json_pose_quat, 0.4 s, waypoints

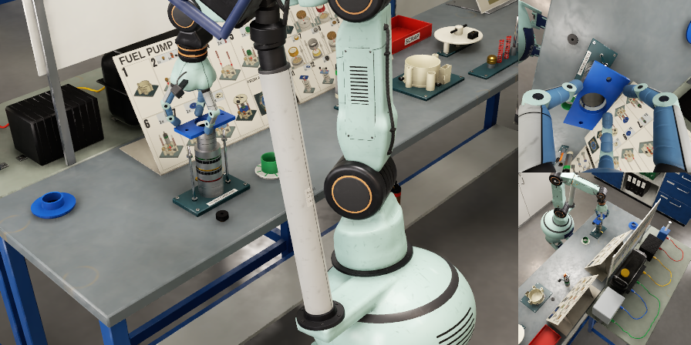R 326 115 199, 10 1 -99, 99 0 10, 63, tips 0 -44 146, 29 23 145, -29 23 145. Base. Camera -821 972 910, 64 -57 -51, -69 -72 -5
{"arm": {"position": [0.326, 0.115, 0.199], "rotation": [0.032, 0.707, 0.706, 0.039], "gripper": 0.063, "thumb": [0.000, -0.044, 0.146], "index": [0.029, 0.023, 0.145], "middle": [-0.029, 0.023, 0.145]}, "base": [0.000, 0.000, 0.000]}

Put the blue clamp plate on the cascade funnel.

{"arm": {"position": [0.326, 0.114, 0.188], "gripper": 0.048, "thumb": [0.000, -0.031, 0.144], "index": [0.025, 0.014, 0.144], "middle": [-0.026, 0.015, 0.144]}}
